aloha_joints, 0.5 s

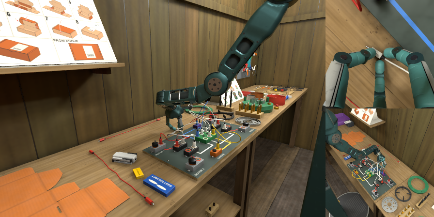R joints -15 26 53 -60 -86 -80, 528 -31 19, 7 -32 -94, -21 92 -33, 18, tips 0 -17 152, 15 9 152, -15 9 153. Torso joints 735. Base. Camera -90 690 396, 69 -68 -27, -71 -71 -3
[-0.256, 0.450, 0.930, -1.039, -1.502, -1.389, 0.12, 0.000, -0.017, 0.152, 0.015, 0.009, 0.152, -0.015, 0.009, 0.153, 0.735, 0.000, 0.000, 0.000]

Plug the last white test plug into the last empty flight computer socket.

[-0.231, 0.463, 0.885, -1.045, -1.464, -1.373, 0.12, 0.000, -0.018, 0.152, 0.015, 0.009, 0.153, -0.014, 0.008, 0.153, 0.735, 0.000, 0.000, 0.000]
